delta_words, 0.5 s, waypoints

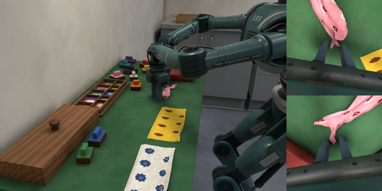R 109 478 1263, 0 100 -1, -69 -1 -72, 26. L 60 478 1093, 0 100 0, 48 0 -87, 32. Base. Camera 490, 0 40 92, 100 0 0

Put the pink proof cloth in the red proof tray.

R tipaway 0 close 7 L down 1 away 1 tipaway 0 close 9 B500500500
